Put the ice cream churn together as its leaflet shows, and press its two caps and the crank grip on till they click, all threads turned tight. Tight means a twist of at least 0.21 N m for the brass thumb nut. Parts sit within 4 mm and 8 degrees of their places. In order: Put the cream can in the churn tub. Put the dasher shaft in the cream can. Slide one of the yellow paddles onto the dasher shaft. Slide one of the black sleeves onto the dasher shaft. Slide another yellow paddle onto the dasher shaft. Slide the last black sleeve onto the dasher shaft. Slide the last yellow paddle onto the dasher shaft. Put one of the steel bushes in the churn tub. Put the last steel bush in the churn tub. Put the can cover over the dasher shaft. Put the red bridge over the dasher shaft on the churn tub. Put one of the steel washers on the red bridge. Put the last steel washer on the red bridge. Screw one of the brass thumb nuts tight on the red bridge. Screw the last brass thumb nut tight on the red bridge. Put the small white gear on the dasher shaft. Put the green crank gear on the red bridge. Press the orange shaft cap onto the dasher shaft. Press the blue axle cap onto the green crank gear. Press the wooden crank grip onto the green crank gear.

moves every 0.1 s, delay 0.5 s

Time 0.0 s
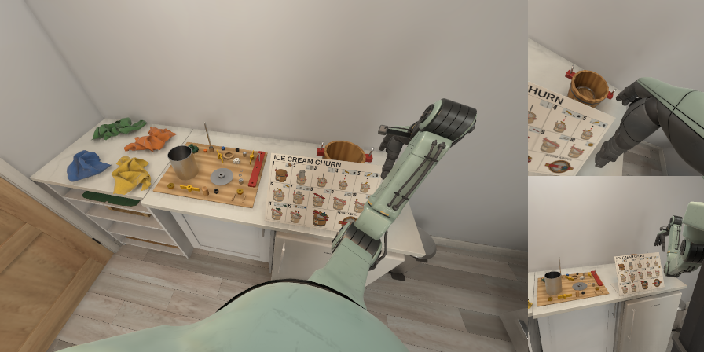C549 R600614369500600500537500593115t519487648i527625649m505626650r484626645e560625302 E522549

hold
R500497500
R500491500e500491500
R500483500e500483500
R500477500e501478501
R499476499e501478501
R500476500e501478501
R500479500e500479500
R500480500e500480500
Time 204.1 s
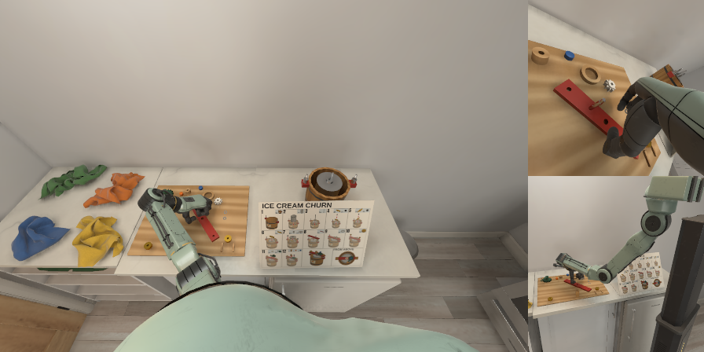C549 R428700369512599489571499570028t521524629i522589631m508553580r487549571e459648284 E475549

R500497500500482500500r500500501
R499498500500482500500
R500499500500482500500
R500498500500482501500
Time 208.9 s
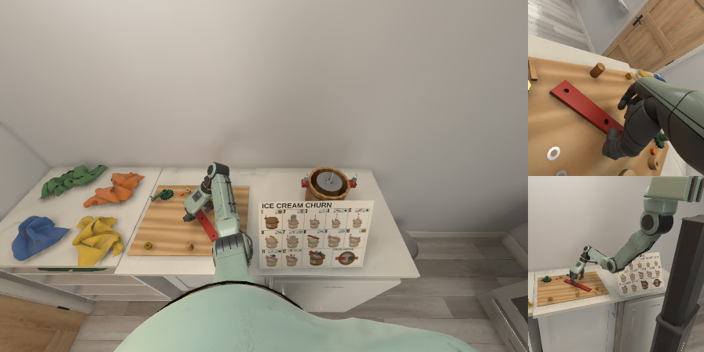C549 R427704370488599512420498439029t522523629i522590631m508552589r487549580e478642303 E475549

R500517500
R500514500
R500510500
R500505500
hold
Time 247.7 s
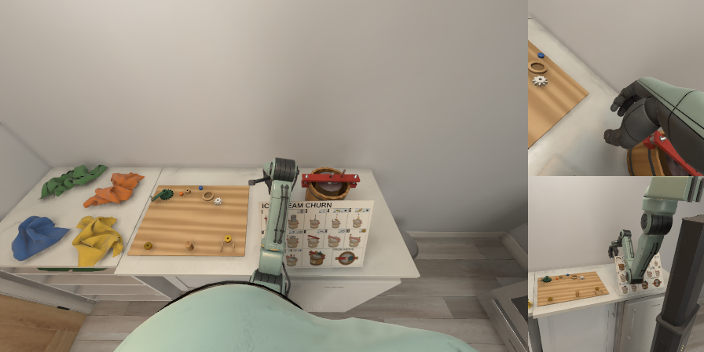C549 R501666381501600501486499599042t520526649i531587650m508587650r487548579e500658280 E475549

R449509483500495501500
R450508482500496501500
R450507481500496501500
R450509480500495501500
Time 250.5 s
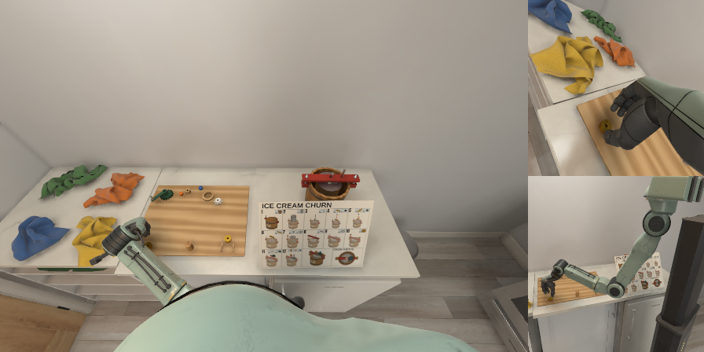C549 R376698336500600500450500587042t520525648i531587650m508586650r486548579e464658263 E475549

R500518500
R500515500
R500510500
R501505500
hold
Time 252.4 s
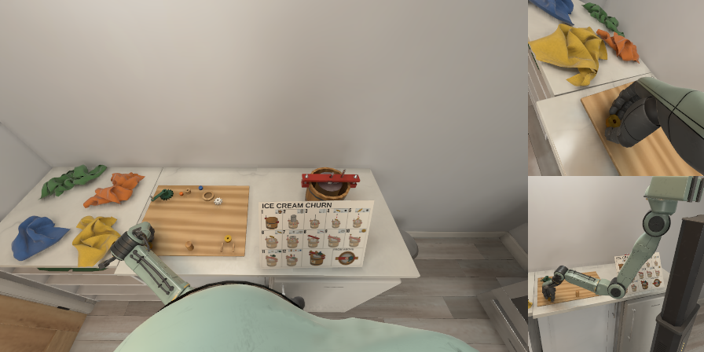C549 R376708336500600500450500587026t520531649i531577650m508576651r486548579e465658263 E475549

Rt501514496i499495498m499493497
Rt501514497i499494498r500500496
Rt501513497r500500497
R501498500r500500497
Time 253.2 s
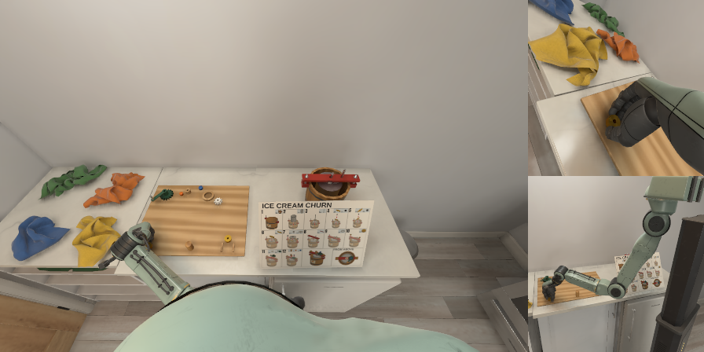C549 R376708336500600500450500587022t520533648i531574650m508575650r486548575e465658263 E475549

R549482518t501518495i498491497m500490496
R551484518r500501498
R550484518r500502499
R549484519
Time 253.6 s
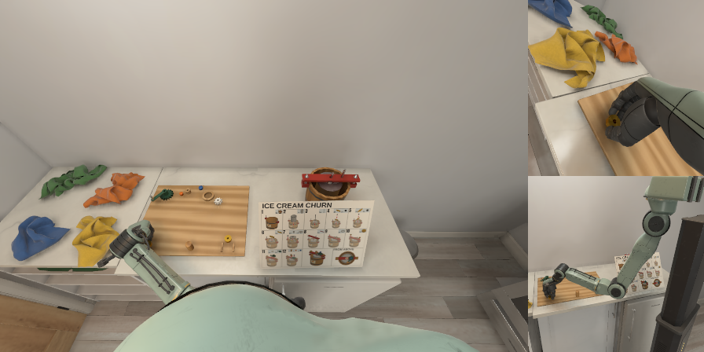C549 R379702337500600500450499587022t520533649i531574650m508575650r486549571e468659262 E475549

R549484519
R550484518
R550484518
R550484519
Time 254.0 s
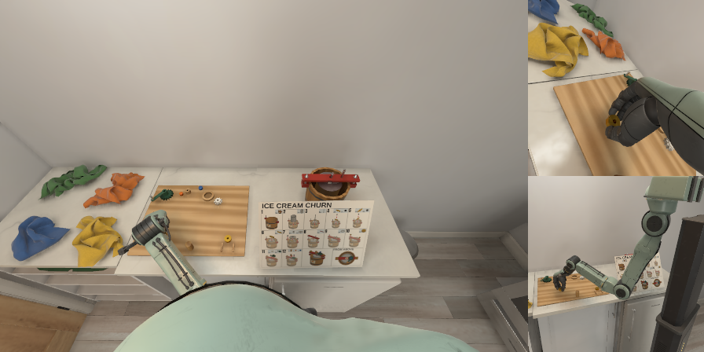C549 R400694345499600500450499587022t520533649i531574650m508575650r486551568e477662261 E475549

R550484519
R549483519
R549483519
R550484518
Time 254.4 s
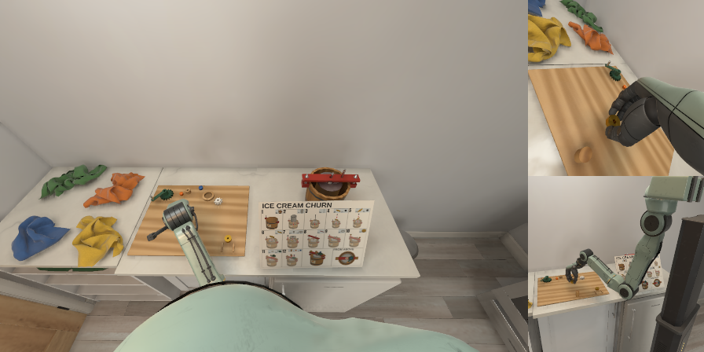C549 R422687353499600500450499586022t520533649i531574649m508575650r486552568e484663261 E475549

R550484518
R550484519
R549484519
R549483518
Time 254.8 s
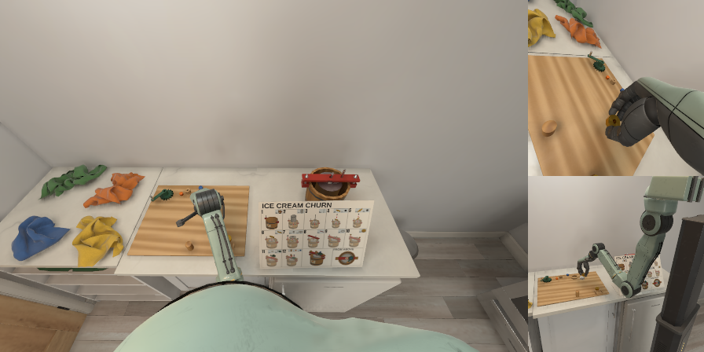C549 R444680361499600500450499586022t520533649i531574649m508575650r486552568e488662266 E475549

R550483518
R550484518
R550484518
R550483518
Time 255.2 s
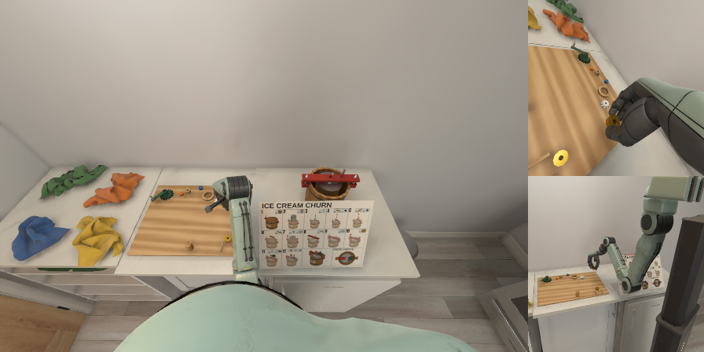C549 R466673369499600500450499586022t520533649i531574649m508575650r486552568e493660274 E475549

R549483518
R549483518
R549484518
R550484518
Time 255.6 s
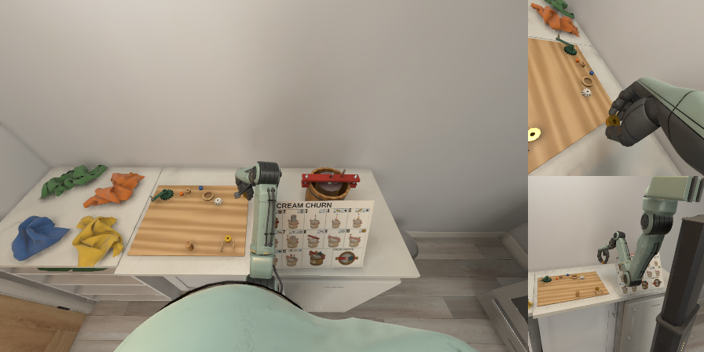C549 R488666377499600500450499586022t520533649i531574649m508575650r486552568e501656284 E475549

R549483518
R549483518
R549483518
R548485517
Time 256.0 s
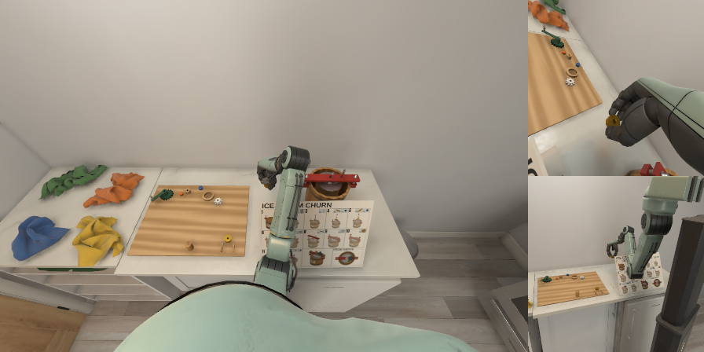C549 R510658385499600500450500586022t520533649i531574649m508575650r486552568e512649294 E475549

R542491515
R533500512
R518509506
R505513502
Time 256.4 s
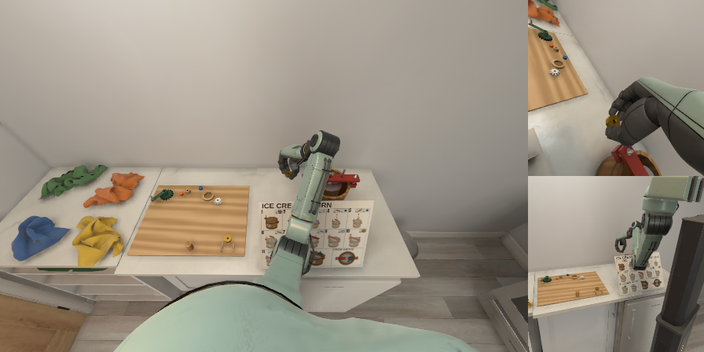C549 R532651393499600500450500586022t520533649i531574649m508575650r486552568e524638304 E475549

R498509500
hold
R499500500
hold
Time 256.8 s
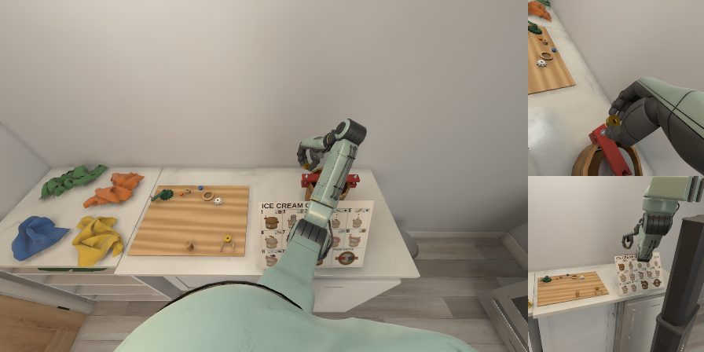C549 R548649399499600499450500586022t520533649i531574649m508575650r486552568e532631308 E475549

hold
hold
hold
hold
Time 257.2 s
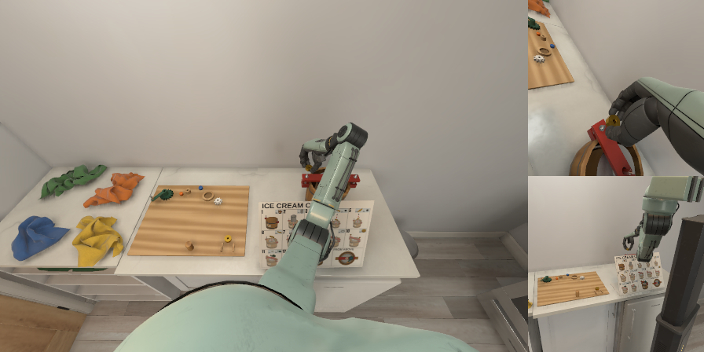C549 R549652399500600500450500587022t520533649i531574649m508575650r486552568e532632307 E475549

R499506500500500499500
R499512500501501499500
R499514500501501499500
R499513500501500498500t500518495i499492498m500489495
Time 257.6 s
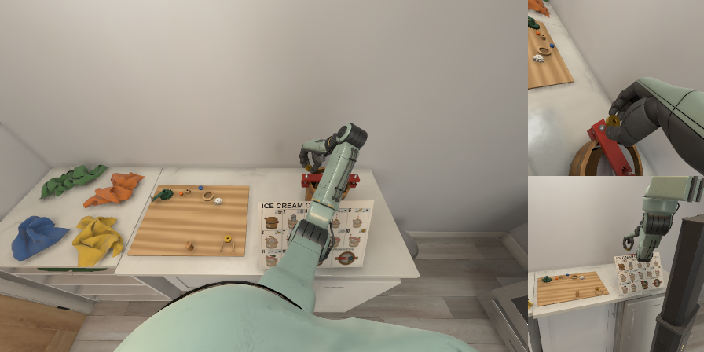C549 R549653399500600500450500587022t520533649i531574649m508575650r486552568e532632307 E475549

R499512500
R500510500
R500509500
R500508499
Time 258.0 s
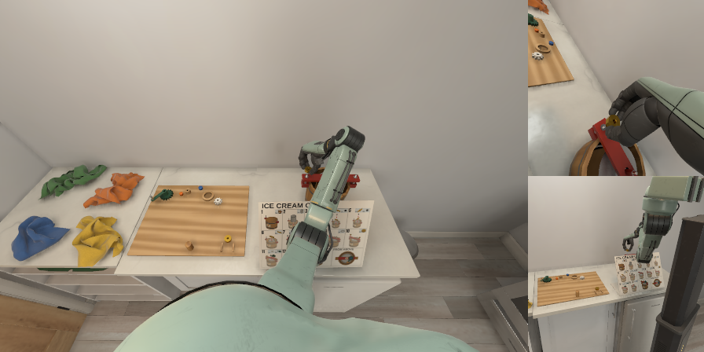C549 R548657400501600501451500587022t520533649i531574649m508575650r486552568e530634306 E475549

R500505499
hold
hold
R500500500500507500500
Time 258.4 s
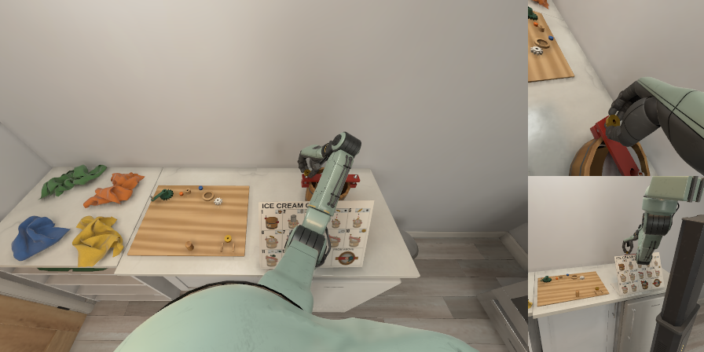C549 R548662400502600501450500587022t519533649i531574650m508574650r486552568e529636305 E475549

R500500500500515500500
R500500500500521500500
R500500500500525500500
R500500500500526500500
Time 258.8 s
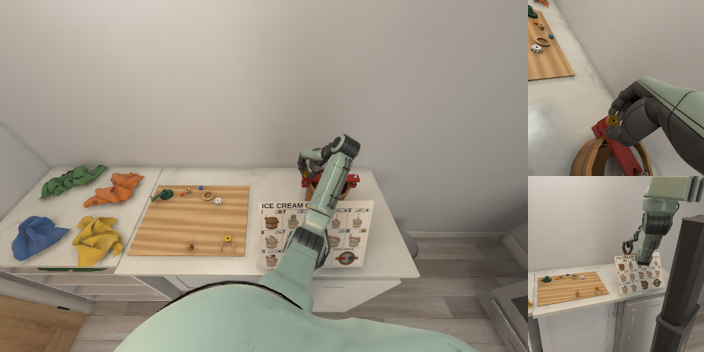C549 R548663400502600501450500587022t519533649i531574650m508574650r486552568e529636304 E475549

R500500500500523499500
R500500500500514499500
R500500500t503518495
hold
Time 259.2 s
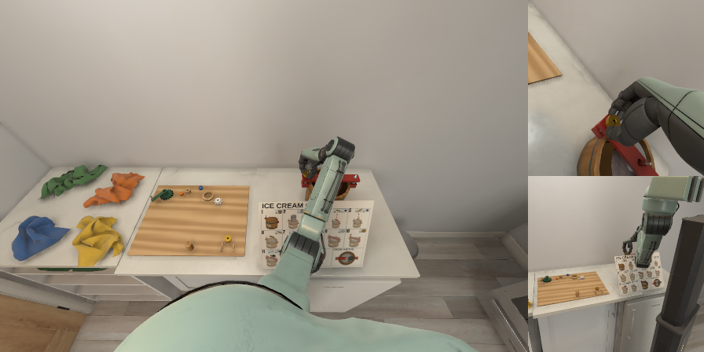C549 R549663400502600501478500598022t519533648i531574650m509575650r486552568e525641301 E475549

hold
R500500501t501509498i499496499m500494498
Rt499500500i500499500m500500501
R500501502500500501500t499500500i500501500m500501500
